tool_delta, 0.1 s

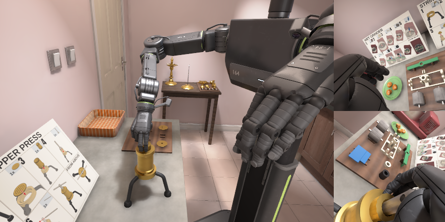R -59 385 582, 0 100 3, -14 3 -99, 33, tips 9 18 104, 20 62 105, 5 63 105, -8 33 51, -17 33 46. L 138 127 212, 0 100 0, 91 0 42, 81, tips 13 10 103, 18 -89 104, 3 -90 105, -11 -90 102, -24 -88 86. Base. Camera 599, 2 40 92, 100 -4 0

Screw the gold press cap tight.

R500502499498500567485t503507499i500497500m500496499r500500500l500500499 L500501499500500500500 B500500500
